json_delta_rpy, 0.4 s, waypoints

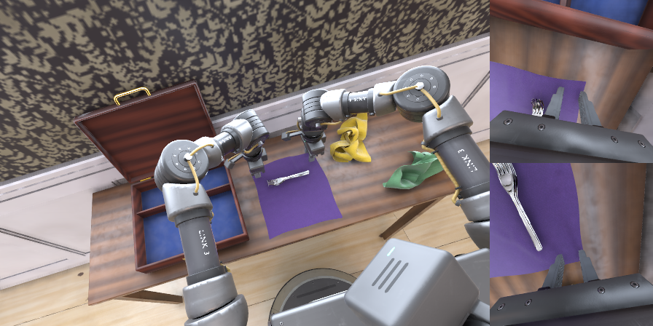R 587 -96 27, 0 0 -100, 100 0 0, 29. L 589 108 27, 1 0 -100, 100 -1 1, 29. Base. Camera 128 145 883, 51 -1 -86, -26 -95 -15

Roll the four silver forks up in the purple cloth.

{"right": {"position": {"x": 0.1, "y": 0.3, "z": -13.5}}, "left": {"position": {"x": 1.1, "y": 0.3, "z": -13.5}, "rotation": {"roll": 0.0, "pitch": -0.1, "yaw": 0.0}}}
